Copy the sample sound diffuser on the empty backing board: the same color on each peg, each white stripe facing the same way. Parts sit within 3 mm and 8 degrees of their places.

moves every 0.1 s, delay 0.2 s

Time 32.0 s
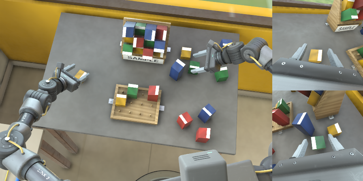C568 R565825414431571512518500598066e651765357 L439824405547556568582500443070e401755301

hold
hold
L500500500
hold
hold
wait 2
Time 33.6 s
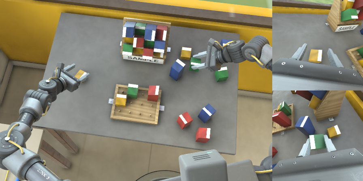C568 R565818414431571512518500598043e652762357 L439824405547556568582500443070e401755301

R475435484
R463445476500499500500
R453459470
R444478465
R440493462500499500500
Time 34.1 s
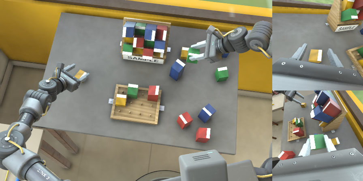C568 R556787408431571512518500598043e651749361 L439824405547556568582500443070e401755301

R438507461
R439513461500498501500
R440519462
R441521462
R441523462
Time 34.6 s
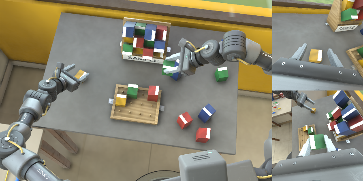C568 R528784390431571511516500599043e634750369 L439824405547556568582500443070e401755301

R441524462500499500500
R442526463
R444528464500499500500
R449532466
R456534471
